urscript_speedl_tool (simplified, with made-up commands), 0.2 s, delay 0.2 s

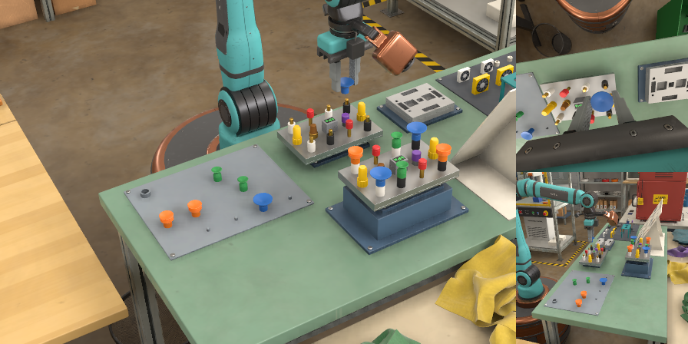R 129 951 1570, -1 100 0, 84 1 54, 36. Camera 1068, -4 60 80, 100 6 0

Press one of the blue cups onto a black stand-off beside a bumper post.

speedl(in_tool([0.000, 0.000, 0.000, 0.00, 0.00, 0.00]), a=5)
rq_move(195)
